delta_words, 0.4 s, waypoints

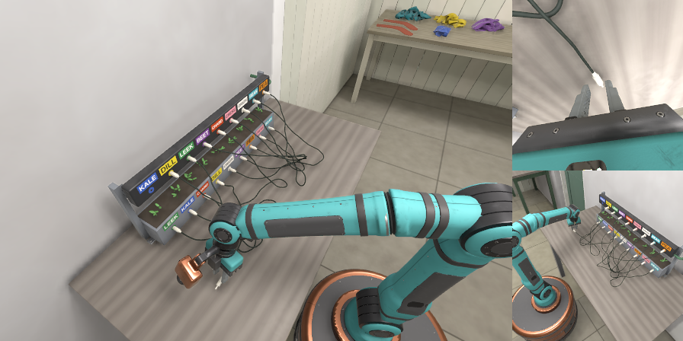R -124 787 319, -19 96 -20, 72 0 -69, 28. Camera 833, -1 72 69, 100 2 0

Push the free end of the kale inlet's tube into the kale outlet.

R left 2 down 31 near 4 tipaway 0
